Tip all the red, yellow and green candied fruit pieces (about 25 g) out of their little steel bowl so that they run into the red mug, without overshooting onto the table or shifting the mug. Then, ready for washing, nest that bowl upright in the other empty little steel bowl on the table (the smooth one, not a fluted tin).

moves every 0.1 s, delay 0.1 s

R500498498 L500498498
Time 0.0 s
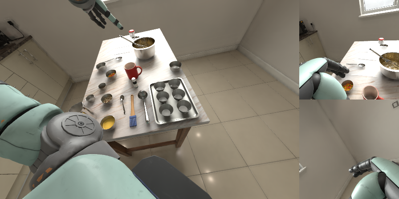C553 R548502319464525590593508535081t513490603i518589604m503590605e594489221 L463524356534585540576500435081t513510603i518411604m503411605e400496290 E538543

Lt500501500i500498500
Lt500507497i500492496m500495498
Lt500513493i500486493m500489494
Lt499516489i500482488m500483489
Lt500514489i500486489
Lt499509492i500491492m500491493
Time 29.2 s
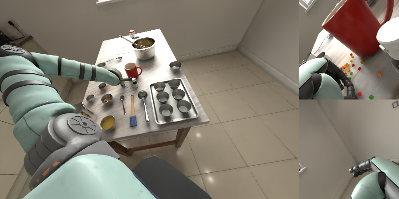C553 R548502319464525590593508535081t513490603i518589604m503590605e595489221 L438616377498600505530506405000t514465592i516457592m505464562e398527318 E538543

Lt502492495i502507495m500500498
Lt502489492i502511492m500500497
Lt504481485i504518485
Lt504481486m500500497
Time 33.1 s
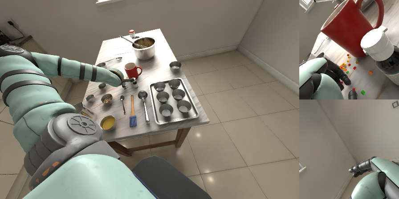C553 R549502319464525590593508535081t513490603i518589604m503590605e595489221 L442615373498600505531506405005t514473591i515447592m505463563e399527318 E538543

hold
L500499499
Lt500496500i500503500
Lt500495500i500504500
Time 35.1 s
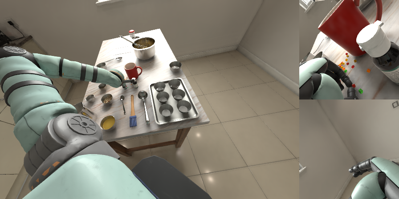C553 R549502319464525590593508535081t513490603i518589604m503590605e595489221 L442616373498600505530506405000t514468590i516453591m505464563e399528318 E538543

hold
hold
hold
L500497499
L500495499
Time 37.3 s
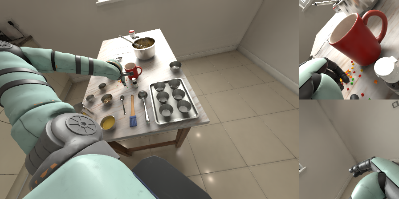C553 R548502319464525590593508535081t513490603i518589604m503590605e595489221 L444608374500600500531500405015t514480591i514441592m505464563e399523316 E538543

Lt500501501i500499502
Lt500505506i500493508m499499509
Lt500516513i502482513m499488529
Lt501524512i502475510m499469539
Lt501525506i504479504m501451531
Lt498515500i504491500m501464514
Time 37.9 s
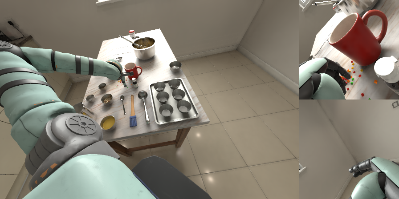C553 R549502319464525590593508535081t513490603i518589604m503590605e595489221 L444608374500600500531500405056t515500605i515417606m504445599e399523316 E538543

Lt498507498i504497499m501477501
Lt498503499m501489499
hold
Lt500499501i501499500m500501500
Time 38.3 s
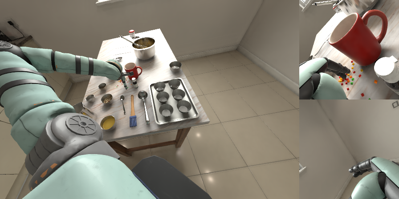C553 R549502319464525590593508535081t513490603i518589604m503590605e595489221 L444608374500600500531500405081t513510603i520414605m505412605e399523316 E538543

L500499498t500488501i500504500m500509500
L500501498t500483501i500510500m500512500
L500501499i500510499m500512500
Lt500489500i500510499m500512500
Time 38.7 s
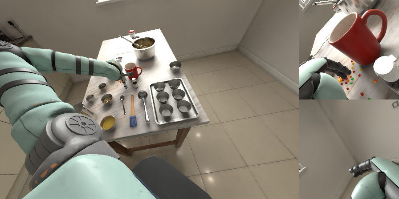C553 R549502319464525590593508535081t513490603i518589604m503590605e595489221 L444608374500600500531500405068t513500605i520420606m506419605e399523316 E538543

Lt500488500i500511500m500512500
Lt500488500i500513500m500512500
Lt500489500i500512500m500512500
Lt500490500i500512500m500512500
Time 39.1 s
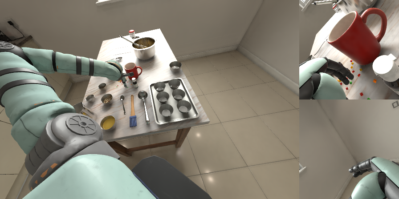C553 R548502319464525590593508535081t513490603i518589604m503590605e595489221 L444608374500600500531500405036t513484605i520436605m505436605e399523316 E538543

Lt500491500i500511500m500511500
Lt500497499i500502499m500502499
Lt501486496i499507498m500507497
Lt500499500i500502500m500502500
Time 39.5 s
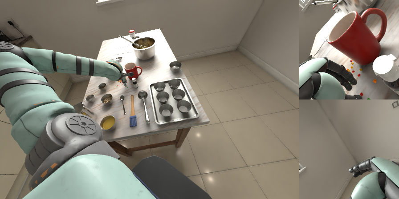C553 R549502319464525590593508535081t513490603i518589604m503590605e595489221 L444608374500600500531500405017t513476604i520446605m505447605e399523316 E538543

Lt500499501m500502501
Lt500499500m500501500
Lt502484494i499507498m499508497
L500499498t500498500i500501500m500501500
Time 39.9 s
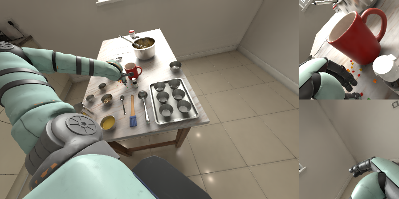C553 R549502319464525590593508535081t513490603i518589604m503590605e595489221 L444608374500600500531500405009t513470604i520449605m505450604e399523316 E538543

L500501498t501493498i500504499m500503499
L500503499t499509503i501497501m500496502
L500506499
L500507498
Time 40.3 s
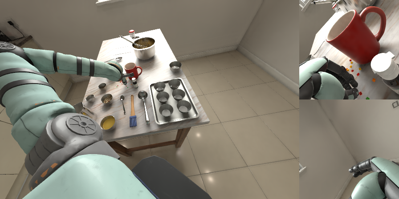C553 R549502319464525590593508535081t513490603i518589604m503590605e595489221 L444610374500600500531500405003t513467603i520451605m505451604e399525317 E538543

L500506498
L500504498
L501502498
L501502498
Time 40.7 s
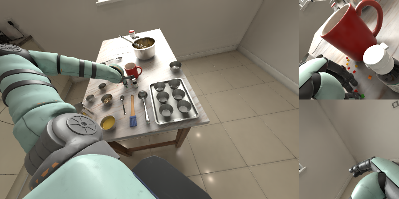C553 R548502319464525590593508535081t513490603i518589604m503590605e595489221 L444613374500600501531501405010t513472604i520449605m505450605e399526318 E538543

hold
hold
Lt500497500i500504500m500504500
Lt501491498i499504499m500504498
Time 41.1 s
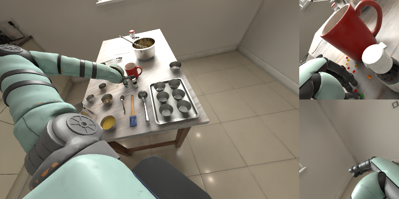C553 R549502319464525590593508535081t513490603i518589604m503590605e595489221 L444613374500600501531501405009t512471604i520449605m505450605e399526318 E538543

Lt503479491i498510496m500510495
Lt505470484i497514493m499514492
Lt503478488i498511495m499511495
Lt503483490m499508496
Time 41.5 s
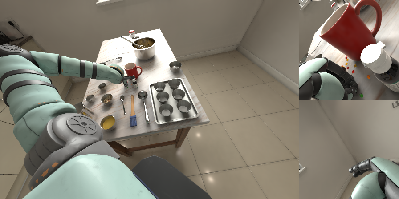C553 R549502319464525590593508535081t513490603i518589604m503590605e595489221 L444613374500600501531501405000t513459600i519456603m506457602e399527318 E538543

Lt503484491
Lt499511505i501498502m501495504
Lt499502502i500499501m499498502
Lt498509504i500498501m499494503
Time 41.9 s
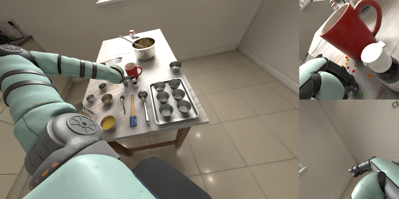C553 R549502319464525590593508535081t513490603i518589604m503590605e595489221 L444613374500600501531501405000t514460601i520455604m506458603e399527318 E538543

Lm500496502
Li501498502
Lt499506502m500498501
Lt499506502m500498501
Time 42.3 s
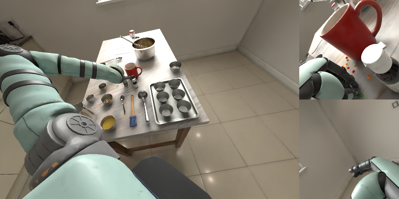C553 R549502319464525590593508535081t513490603i518589604m503590605e595489221 L444613374500600501531501405000t513464603i519455604m505455604e399526318 E538543

Lt500506501i501497501m500498501
Lt500506501i501496501m500498501
hold
Lt500505502i501495502
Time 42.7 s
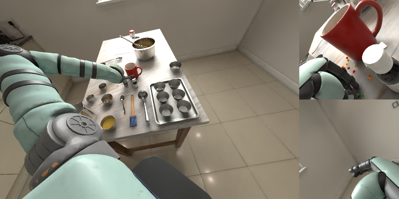C553 R549502319464525590593508535081t513490603i518589604m503590605e595489221 L444613374500600501531501405000t513467604i520455605m505454605e399526318 E538543

Lt500505502i501495501
Li501495501
hold
hold
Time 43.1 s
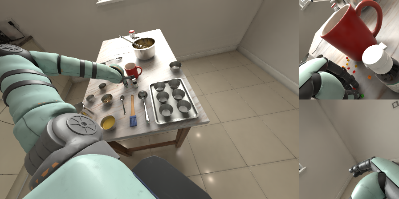C553 R549502319464525590593508535081t513490603i518589604m503590605e595489221 L444613374500600501531501405002t513467604i520452606m505453605e399526318 E538543

hold
Lt500506502i500498501
Lt500506501
L500502498499500500500m501499500
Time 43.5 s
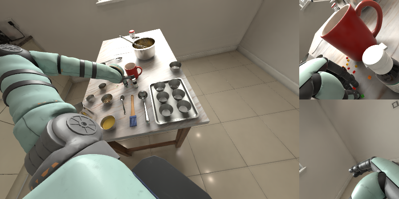C553 R549502319464525590593508535081t513490603i518589604m503590605e595489221 L444613374500600501531501405002t513467605i520452606m505453605e399526318 E538543

Li500499500m501500500
Lm500501500
hold
Lt500503501i501500500
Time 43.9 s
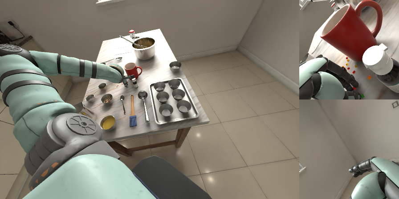C553 R548502319464525590593508535081t513490603i518589604m503590605e594489221 L444613374500600500531500405005t512470605i520452606m506453606e399526318 E538543

Li500501500
Lt500502501
hold
hold
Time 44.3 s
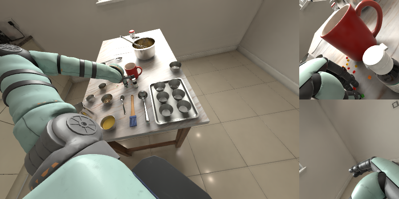C553 R548502319464525590593508535081t513490603i518589604m503590605e595489221 L444613374500600500531500405004t513470605i520452606m505453606e399526318 E538543

Lt500502501i500501500
Lt500502500
Li500501499
Lt500502500
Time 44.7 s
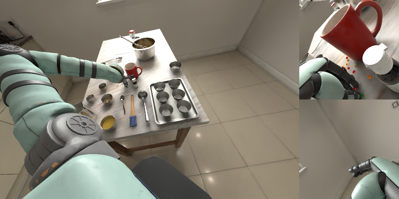C553 R549502319464525590593508535081t513490603i518589604m503590605e595489221 L444613374500600500531500405003t513469605i520453606m505453606e399526318 E538543

Lt500501500
hold
hold
hold
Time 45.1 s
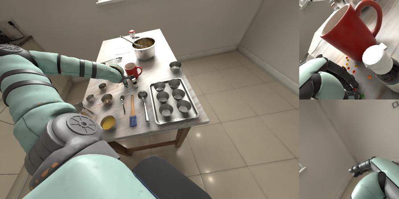C553 R548502319464525590593508535081t513490603i518589604m503590605e594489221 L444613374500600500531500405003t513469605i520454605m505454605e399526318 E538543

L500500499t500500501
L500499499
Lm500499500
Lt500499500
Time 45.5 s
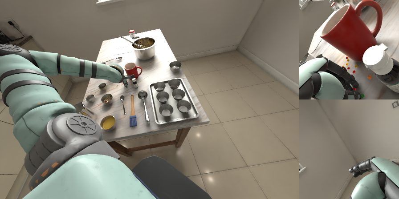C553 R548502319464525590593508535081t513490603i518589604m503590605e595489221 L444613374500600500531500405003t513469605i520454605m505454606e399526318 E538543

L500498499t500499499
hold
hold
Lm500501500
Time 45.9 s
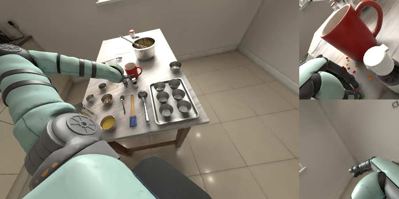C553 R548502319464525590593508535081t513490603i518589604m503590605e595489221 L444613374500600500531500405002t513468605i520454605m505453605e399526317 E538543

hold
hold
hold
hold
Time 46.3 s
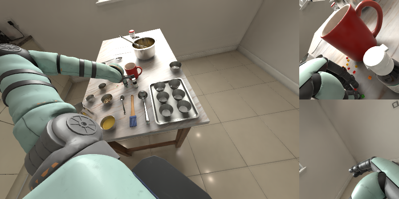C553 R548502319464525590593508535081t513490603i518589604m503590605e595489221 L444612374500600500531500405002t513468604i520454605m505454605e399526318 E538543

hold
L500499500t500503500i500497501m500497500
L500499501
L500499500
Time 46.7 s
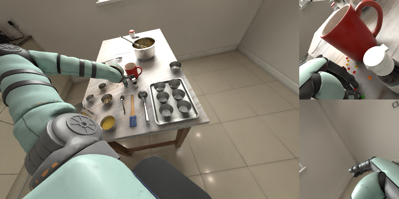C553 R548502319464525590593508535081t513490603i518589604m503590605e595489221 L444613374500600500531500405003t513469604i520453605m505453605e399526318 E538543

L500500499
Lt500497500i500503500m500503500
Lt500495500i500505500m500505500
Li500506500m500505500
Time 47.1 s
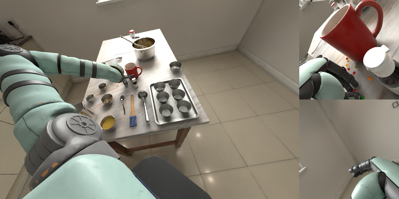C553 R549502319464525590593508535081t513490603i518589604m503590605e595489221 L444613374500600500531500405005t513470604i520452606m505452605e399526318 E538543

Lt500495500i500505499m500505500
Lt500499500m500501500
Lt500496499i499504499m500502499
Lm500502499
